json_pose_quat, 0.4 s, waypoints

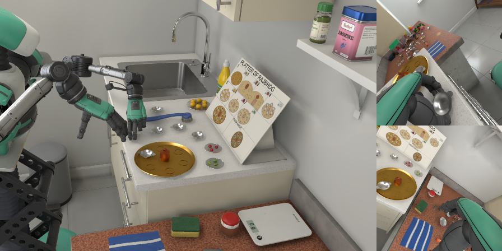R 382 -317 249, 0 0 -100, 100 0 0, 96, tips 15 -12 123, 21 106 124, 4 106 125, -13 107 122, -28 104 102. L 476 67 18, 0 1 -100, 0 100 1, 43, tips 15 -16 125, 24 -74 125, 7 -74 126, -10 -40 65, -21 -39 59. Base. Camera 447 -1250 813, 17 85 -50, 99 -16 6
{"right": {"position": [0.382, -0.317, 0.249], "rotation": [0.001, -0.707, -0.707, 0.000], "gripper": 0.096, "thumb": [0.015, -0.012, 0.123], "index": [0.021, 0.106, 0.124], "middle": [0.004, 0.106, 0.125], "ring": [-0.013, 0.107, 0.122], "little": [-0.028, 0.104, 0.102]}, "left": {"position": [0.476, 0.067, 0.018], "rotation": [0.002, 0.001, 1.000, 0.006], "gripper": 0.043, "thumb": [0.015, -0.016, 0.125], "index": [0.024, -0.074, 0.125], "middle": [0.007, -0.074, 0.126], "ring": [-0.010, -0.040, 0.065], "little": [-0.021, -0.039, 0.059]}, "base": [0.000, 0.000, 0.000]}

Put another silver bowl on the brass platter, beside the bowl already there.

{"left": {"position": [0.476, 0.066, 0.023], "gripper": 0.037, "thumb": [0.015, -0.019, 0.125], "index": [0.024, -0.071, 0.126], "middle": [0.007, -0.071, 0.126], "little": [-0.021, -0.039, 0.058]}}
